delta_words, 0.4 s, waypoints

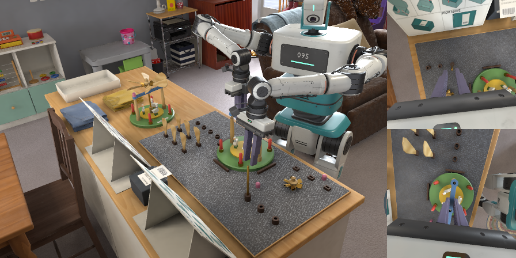R 148 697 1220, -1 100 -2, 83 2 55, 13. L 143 692 914, -10 99 -7, -56 0 83, 24. Base. Camera 889, -4 52 85, 100 7 0

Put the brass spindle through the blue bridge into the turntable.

R down 16 close 12 L left 6 down 49 near 1 tipaway 0 B500500500
